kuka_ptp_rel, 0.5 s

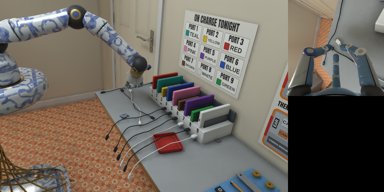R joints 6 70 -24 67 -106 -73 -132, 657 -14 855, 18 68 -71, -19 -68 -70, 25, tips 0 -21 147, 18 10 146, -18 10 147. Torso joints 578. Base. Camera 201 -1005 1367, 42 77 -47, 89 -46 4

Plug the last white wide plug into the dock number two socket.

PTP_REL {A1 -0.19, A2 1.25, A3 0.33, A4 -0.94, A5 0.25, A6 0.48, A7 0.08}
GRIP(25.1)
